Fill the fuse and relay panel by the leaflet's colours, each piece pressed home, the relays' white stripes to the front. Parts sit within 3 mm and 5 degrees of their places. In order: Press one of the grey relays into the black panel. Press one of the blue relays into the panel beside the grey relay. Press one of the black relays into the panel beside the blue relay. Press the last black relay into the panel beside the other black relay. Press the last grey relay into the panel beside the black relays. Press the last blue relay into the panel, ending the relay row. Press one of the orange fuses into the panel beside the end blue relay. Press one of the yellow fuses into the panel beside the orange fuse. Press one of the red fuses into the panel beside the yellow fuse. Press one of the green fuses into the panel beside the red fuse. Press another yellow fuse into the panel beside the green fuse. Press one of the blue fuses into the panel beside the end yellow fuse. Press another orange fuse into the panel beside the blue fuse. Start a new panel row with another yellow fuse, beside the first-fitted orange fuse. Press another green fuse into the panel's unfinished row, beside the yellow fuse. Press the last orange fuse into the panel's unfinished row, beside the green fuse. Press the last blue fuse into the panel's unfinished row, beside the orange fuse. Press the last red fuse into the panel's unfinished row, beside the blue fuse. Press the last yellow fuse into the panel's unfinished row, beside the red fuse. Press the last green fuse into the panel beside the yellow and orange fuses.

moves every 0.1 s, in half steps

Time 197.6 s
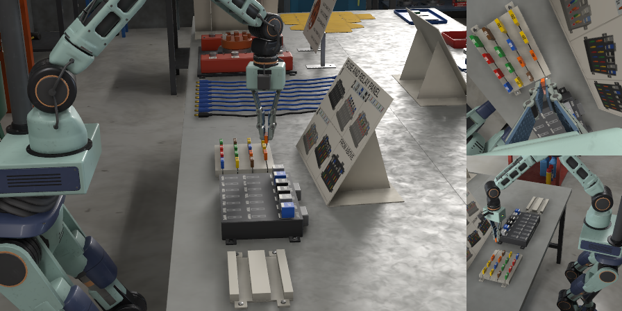C521 R521660708500600500598500479008e458544667

R494492412499538502500
R492502407500538500500
R494502408500538500500
R494502408497538501500
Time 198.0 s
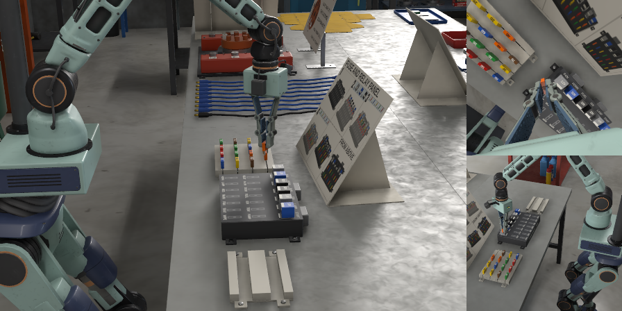C521 R520659688501600501587500451008e453539659

R494502408497540501500
R495502406500540500500
R494502408500538500500
R494502408499538502500
